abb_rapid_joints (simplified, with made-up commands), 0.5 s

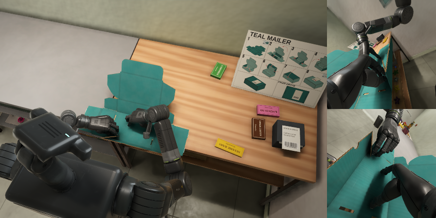R joints 24 13 -29 102 51 -87 -49, 396 -28 795, 5 2 -100, 7 100 3, 95, tips 16 -10 124, 24 99 126, 7 101 125, -10 42 59, -21 41 54. L joints 4 40 -28 117 79 -49 -51, 325 76 805, 13 -40 -91, -24 87 -42, 0, tips 15 -39 124, 21 -54 125, 4 -54 125, -10 -40 66, -22 -39 60. Torso joints 296. Base. Camera -88 -335 1969, 45 16 -88, 28 -96 -4
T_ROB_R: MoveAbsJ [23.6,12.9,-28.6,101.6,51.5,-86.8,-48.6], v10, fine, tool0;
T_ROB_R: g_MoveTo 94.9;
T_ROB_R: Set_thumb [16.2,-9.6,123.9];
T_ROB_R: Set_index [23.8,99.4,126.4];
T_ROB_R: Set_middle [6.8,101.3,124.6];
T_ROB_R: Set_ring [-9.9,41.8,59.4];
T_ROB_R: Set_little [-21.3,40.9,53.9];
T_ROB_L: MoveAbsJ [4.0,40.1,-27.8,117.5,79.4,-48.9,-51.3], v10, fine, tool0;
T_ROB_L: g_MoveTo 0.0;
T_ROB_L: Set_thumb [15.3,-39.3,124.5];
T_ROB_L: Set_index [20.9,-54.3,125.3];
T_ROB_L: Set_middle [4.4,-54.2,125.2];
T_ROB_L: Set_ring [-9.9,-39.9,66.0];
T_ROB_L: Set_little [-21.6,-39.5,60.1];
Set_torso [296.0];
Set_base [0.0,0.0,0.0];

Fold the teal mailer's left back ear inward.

T_ROB_R: MoveAbsJ [23.1,12.9,-29.0,100.0,51.0,-86.0,-49.6], v20, fine, tool0;
T_ROB_R: g_MoveTo 79.7;
T_ROB_R: Set_thumb [15.2,-1.6,125.9];
T_ROB_R: Set_index [23.7,100.3,126.4];
T_ROB_R: Set_middle [6.3,101.8,126.1];
T_ROB_R: Set_ring [-10.0,41.8,59.9];
T_ROB_R: Set_little [-20.9,40.9,54.0];
T_ROB_L: MoveAbsJ [-9.9,40.5,-13.8,115.0,97.4,-37.1,-73.7], v150, fine, tool0;
T_ROB_L: g_MoveTo 0.4;
T_ROB_L: Set_thumb [15.3,-38.3,124.5];
T_ROB_L: Set_index [21.3,-53.9,124.9];
T_ROB_L: Set_middle [4.4,-55.0,125.9];
T_ROB_L: Set_ring [-10.0,-39.9,66.4];
T_ROB_L: Set_little [-21.3,-39.5,59.9];
Set_base [-0.1,-0.1,0.0];
